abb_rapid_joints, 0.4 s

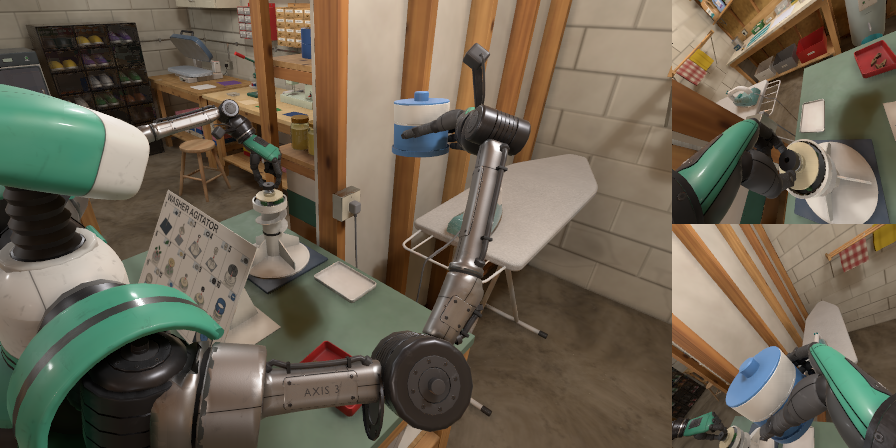R joints 81 39 -31 78 88 -66 58, 626 -151 523, 8 93 -37, 100 -9 -1, 91, tips 15 -11 123, 20 95 126, 3 95 126, -13 93 122, -28 94 107. L joints 106 56 -95 65 121 -72 -51, 589 331 270, 0 1 -100, -55 84 1, 15, tips 14 -28 124, 15 -70 125, 6 -45 63, -10 -43 56, -22 -42 51. Torso joints 293. Base. Camera -11 -541 738, 61 61 -50, 71 -71 0
T_ROB_R: MoveAbsJ [80.8,39.1,-31.1,78.0,87.7,-66.0,58.2], vmax, fine, tool0;
T_ROB_R: g_MoveTo 91.0;
T_ROB_R: Set_thumb [14.6,-10.8,123.4];
T_ROB_R: Set_index [20.0,95.4,126.2];
T_ROB_R: Set_middle [3.2,95.1,126.2];
T_ROB_R: Set_ring [-13.0,92.9,122.0];
T_ROB_R: Set_little [-27.8,94.1,107.3];
T_ROB_L: MoveAbsJ [105.8,56.1,-95.4,65.4,121.5,-71.6,-50.8], vmax, fine, tool0;
T_ROB_L: g_MoveTo 14.6;
T_ROB_L: Set_thumb [13.8,-27.8,124.0];
T_ROB_L: Set_index [14.8,-69.9,125.2];
T_ROB_L: Set_middle [6.3,-44.8,63.0];
T_ROB_L: Set_ring [-10.2,-42.6,56.2];
T_ROB_L: Set_little [-21.6,-41.7,51.2];
Set_torso [292.8];
Set_base [0.0,0.0,0.0];

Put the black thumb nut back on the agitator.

T_ROB_R: MoveAbsJ [80.7,39.2,-31.1,78.7,87.6,-66.0,58.8], vmax, fine, tool0;
T_ROB_R: g_MoveTo 76.2;
T_ROB_R: Set_thumb [16.1,24.2,127.4];
T_ROB_R: Set_index [19.9,75.6,127.2];
T_ROB_R: Set_middle [3.9,83.2,125.2];
T_ROB_R: Set_ring [-12.9,89.0,122.2];
T_ROB_R: Set_little [-27.8,94.9,107.4];
T_ROB_L: MoveAbsJ [102.5,50.2,-91.1,53.9,125.3,-82.8,-67.5], vmax, fine, tool0;
T_ROB_L: g_MoveTo 1.3;
T_ROB_L: Set_thumb [14.6,-27.7,124.0];
T_ROB_L: Set_index [14.8,-69.8,126.2];
T_ROB_L: Set_middle [7.0,-44.6,63.3];
T_ROB_L: Set_ring [-10.3,-42.8,56.5];
T_ROB_L: Set_little [-21.2,-41.8,51.2];
Set_base [-0.1,0.1,0.0];
